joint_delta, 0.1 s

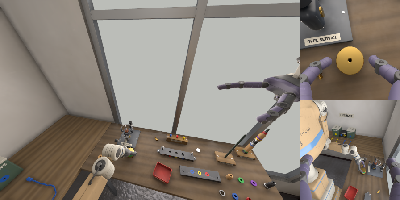R joints 94 47 -58 79 -84 61 134, 375 -174 580, -23 92 -31, 97 24 -1, 126, tips 0 -74 146, 0 74 147. L joints -4 -5 -2 98 3 -63 80, 417 232 59, 50 -7 -87, -12 -99 1, 65, tips 0 41 146, 0 -40 147. Torso joints 653. Base. Camera 101 17 740, 79 18 -58, 22 -98 0

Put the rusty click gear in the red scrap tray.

L502501498513504485499499t500500500i500500500 B500500500
